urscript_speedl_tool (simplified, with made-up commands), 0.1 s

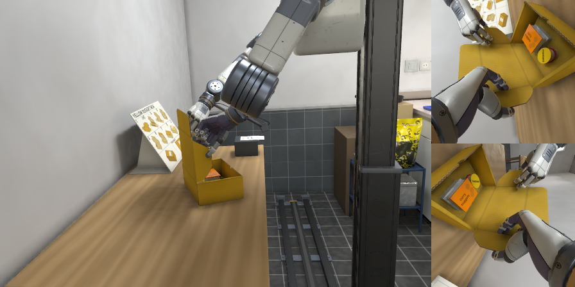R -133 290 1316, -70 72 -5, 8 1 -100, 45, tips 14 6 124, 24 61 126, 6 71 126, -10 40 66, -21 39 59. L -61 290 1078, -62 72 -33, 47 0 -88, 46, tips 15 -6 124, 24 -61 125, 6 -72 126, -10 -41 66, -21 -39 60. Base. Camera 1275, -2 24 97, 100 7 0

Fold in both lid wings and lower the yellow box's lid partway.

right: speedl(in_tool([0.026, 0.025, -0.023, 0.13, 0.00, 0.13]), a=5)
right: rq_move(181)
right: set_thumb([0.000, 0.000, 0.000])
right: set_index([0.000, -0.019, 0.010])
right: set_middle([0.000, 0.000, 0.000])
right: set_ring([0.000, 0.000, 0.000])
right: set_little([0.000, 0.000, 0.000])
left: speedl(in_tool([0.018, -0.026, -0.020, -0.15, -0.07, -0.21]), a=5)
left: rq_move(179)
left: set_thumb([0.000, 0.000, 0.000])
left: set_index([0.000, 0.016, 0.000])
left: set_middle([0.000, 0.000, 0.000])
left: set_ring([0.000, 0.000, 0.000])
left: set_little([0.000, 0.000, 0.000])
set_base([0.000, 0.000, 0.00])
